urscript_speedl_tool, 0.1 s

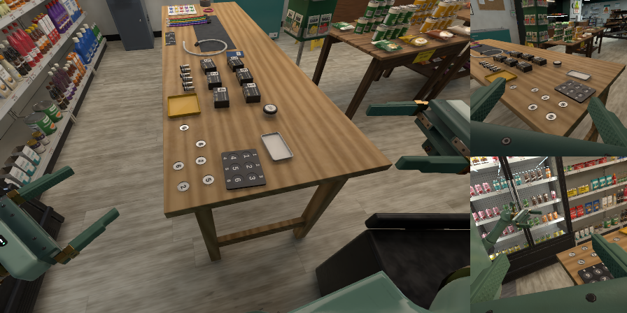R 244 215 235, -100 7 7, 7 -1 100, 110. L -258 308 180, 55 10 83, 79 26 -55, 110. Camera 524, 0 76 65, 100 0 0

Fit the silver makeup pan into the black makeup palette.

speedl(in_tool([0.000, 0.000, 0.000, 0.00, 0.00, 0.00]), a=5) # right
rq_move(0) # right
speedl(in_tool([0.021, -0.085, 0.169, 0.25, -0.45, -0.23]), a=5) # left
rq_move(0) # left
